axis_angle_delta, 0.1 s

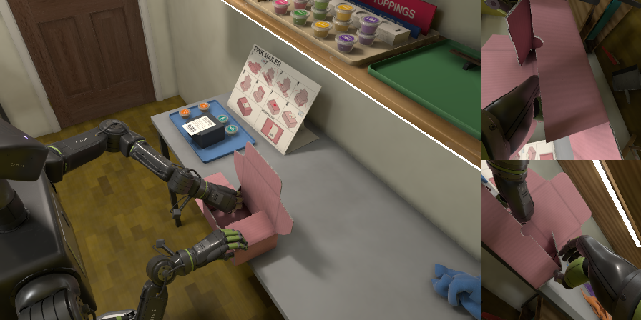R 470 -112 877, 69 -15 -71, 72 18 67, 32, tips 14 29 122, 19 80 125, 4 72 124, -13 76 122, -28 77 109. L 571 70 821, 63 26 -73, -39 92 0, 0, tips 11 -38 124, 19 -51 125, 3 -50 125, -13 -49 122, -29 -49 109. Base. Camera 188 -631 1775, 37 63 -68, 87 -50 0

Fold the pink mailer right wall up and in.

right position: 0.5 0.3 -0.4; rotation: -0.63 -0.57 0.53 1.9; gripper: 3.4; thumb: 0.1 -0.4 0.2; index: 0.2 -0.4 0.0; middle: 0.0 -0.1 0.0; ring: 0.0 -0.4 0.0; little: 0.0 -0.3 0.0
left position: -0.1 0.0 -0.8; rotation: 0.00 1.00 0.04 0.7; thumb: 0.7 -2.8 -1.3; index: 0.0 1.7 -0.8; middle: 0.1 0.7 -0.3; ring: 0.2 0.6 -0.2; little: 0.0 0.0 0.0
base: 0.0 0.0 0.0
